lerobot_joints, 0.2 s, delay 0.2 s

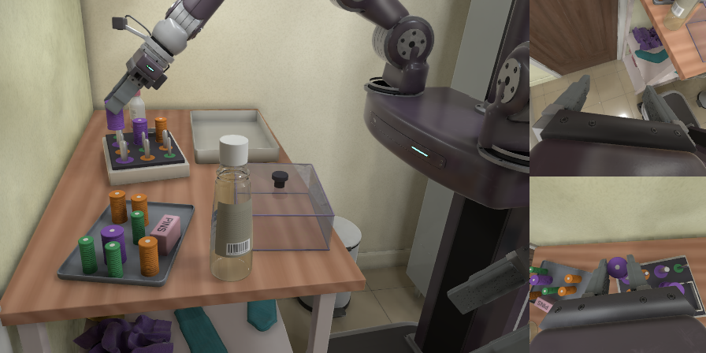R joints 10 50 -11 99 93 11 76, 660 -254 179, 68 7 -73, 9 -100 -1, 33. L joints 71 26 19 125 75 45 6, 294 402 131, 63 -27 -73, -50 -86 -11, 94. Torso joints 651. Camera 591 657 440, -25 -87 -43, -97 25 5
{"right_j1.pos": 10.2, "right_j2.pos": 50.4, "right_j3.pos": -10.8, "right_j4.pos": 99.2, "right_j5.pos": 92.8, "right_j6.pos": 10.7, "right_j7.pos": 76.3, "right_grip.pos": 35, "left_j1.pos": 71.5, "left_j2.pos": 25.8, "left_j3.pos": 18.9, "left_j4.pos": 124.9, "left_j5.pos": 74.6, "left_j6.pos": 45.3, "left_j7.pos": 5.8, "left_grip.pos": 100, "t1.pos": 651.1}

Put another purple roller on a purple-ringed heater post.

{"right_j1.pos": 22.0, "right_j2.pos": 55.5, "right_j3.pos": -11.8, "right_j4.pos": 90.2, "right_j5.pos": 71.2, "right_j6.pos": 21.4, "right_j7.pos": 87.5, "right_grip.pos": 30, "left_j1.pos": 71.4, "left_j2.pos": 25.8, "left_j3.pos": 19.0, "left_j4.pos": 124.9, "left_j5.pos": 74.6, "left_j6.pos": 45.2, "left_j7.pos": 5.8, "left_grip.pos": 100, "t1.pos": 651.1}
